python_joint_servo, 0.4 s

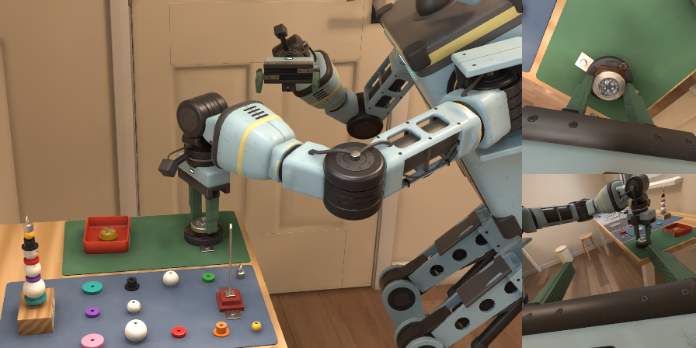R joints 48 28 -7 130 -80 66 -34, 416 -90 184, 12 99 -7, 99 -12 -6, 110. L joints 106 38 -70 85 -104 99 75, 589 248 36, 0 1 -100, 52 -85 -1, 46. Torso joints 325. Camera 562 1608 758, -5 -91 -42, -100 4 3
right.servo_j([0.834, 0.495, -0.127, 2.268, -1.397, 1.149, -0.585])
right.gripper.move(0.110)
left.servo_j([1.852, 0.662, -1.220, 1.479, -1.817, 1.726, 1.305])
left.gripper.move(0.046)
torso.move(0.325)

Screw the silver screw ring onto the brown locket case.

left.servo_j([1.881, 0.670, -1.270, 1.480, -1.791, 1.697, 0.420])
left.gripper.move(0.036)
